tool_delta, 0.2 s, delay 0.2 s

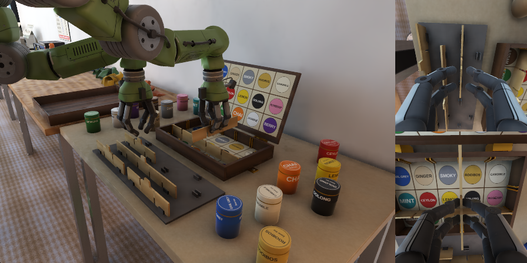R 57 324 800, 6 100 0, 63 -4 -77, 0, tips 18 -6 146, 18 8 146, -18 8 146, -18 -7 146. L -176 320 770, 0 100 0, 77 0 64, 18, tips 18 17 147, 18 -17 146, -18 -17 146, -18 17 146. Base. Camera 1189, 0 39 92, 100 -1 0

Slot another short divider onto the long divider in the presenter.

R499500516500500499500t500516492i500477488m500475487r500523487 L501501543500500501495t500496500i500503500m500503500r500497500 B500500500
